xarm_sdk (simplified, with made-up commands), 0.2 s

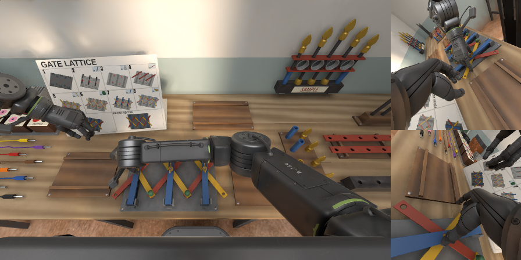R 357 245 47, 0 1 -100, 56 83 0, 59, tips 9 -12 102, 12 83 105, 5 37 62, -9 34 55, -18 33 50. L 413 360 151, 0 1 -100, 0 100 1, 20, tips 13 -23 104, 20 -56 105, 6 -56 105, -8 -34 56, -18 -33 50. Base. Head 0 55. Camera 124 -2 598, 57 0 -82, 0 -100 0
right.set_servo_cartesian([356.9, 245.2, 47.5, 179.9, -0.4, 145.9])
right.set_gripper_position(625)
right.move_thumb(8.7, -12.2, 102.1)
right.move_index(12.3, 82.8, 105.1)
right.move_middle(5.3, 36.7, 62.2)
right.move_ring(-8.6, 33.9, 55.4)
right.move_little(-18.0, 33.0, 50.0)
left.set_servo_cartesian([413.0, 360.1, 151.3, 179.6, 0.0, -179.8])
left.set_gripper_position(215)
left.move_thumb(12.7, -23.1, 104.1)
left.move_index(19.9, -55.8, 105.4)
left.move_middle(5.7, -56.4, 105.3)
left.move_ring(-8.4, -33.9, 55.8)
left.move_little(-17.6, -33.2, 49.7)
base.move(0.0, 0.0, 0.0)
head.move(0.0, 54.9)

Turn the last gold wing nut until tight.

right.set_servo_cartesian([359.6, 250.6, 47.9, 179.8, 0.0, 143.3])
right.set_gripper_position(474)
right.move_thumb(17.7, 14.8, 107.1)
right.move_index(12.4, 83.0, 105.1)
right.move_middle(5.3, 36.7, 62.3)
right.move_ring(-8.6, 33.8, 54.9)
right.move_little(-17.9, 32.1, 49.4)
left.set_servo_cartesian([413.5, 361.6, 150.4, 179.8, -0.1, -179.8])
left.move_middle(5.7, -56.5, 105.3)
left.move_little(-17.3, -33.2, 49.8)
base.move(0.1, 0.3, 0.0)
